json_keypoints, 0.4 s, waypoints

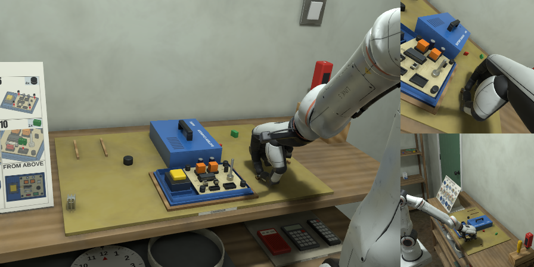R 499 -228 831, 11 -8 -99, 97 -22 12, 0, tips 24 53 154, 26 76 156, 9 62 103, -14 57 92, -30 56 83. Base. Camera -108 389 1310, 75 -52 -41, -53 -84 9
{"arm": {"points": [485.9, -219.0, 949.5, 488.9, -225.9, 829.3, 508.3, -230.2, 831.7], "thumb": [24.4, 53.5, 154.1], "index": [26.5, 75.6, 155.6], "middle": [9.1, 61.7, 103.4], "ring": [-14.0, 57.0, 91.9], "little": [-30.5, 55.9, 82.8]}, "base": [0.0, 0.0, 0.000]}

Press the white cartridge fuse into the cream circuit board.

{"arm": {"points": [486.0, -220.0, 950.1, 488.8, -226.9, 829.9, 508.5, -231.3, 832.3], "thumb": [24.4, 57.5, 153.1], "index": [26.5, 72.6, 154.7], "middle": [9.2, 61.8, 96.0], "ring": [-13.9, 57.9, 85.2], "little": [-29.0, 57.2, 77.1]}}
